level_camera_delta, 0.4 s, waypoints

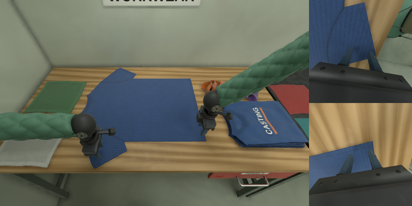R 241 658 407, 0 100 0, -1 0 -100, 45. L -249 659 292, 1 100 0, 2 0 -100, 45. Base. Head 0 48. Camera 1504, 0 75 66, 100 0 0

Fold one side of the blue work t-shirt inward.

R497508499501498500500 L496508496500501500500 B500500500
